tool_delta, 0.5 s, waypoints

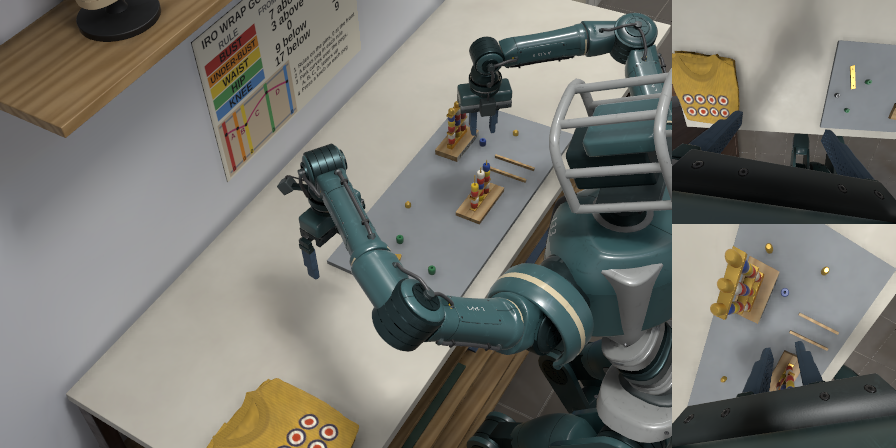R 194 1348 1561, -1 100 7, 100 1 9, 31. L -121 1202 1086, 0 100 0, 68 0 73, 110. Base. Camera 2289, -7 72 69, 99 10 0

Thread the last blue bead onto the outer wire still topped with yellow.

R566516557505506440500 L500500500 B500500500
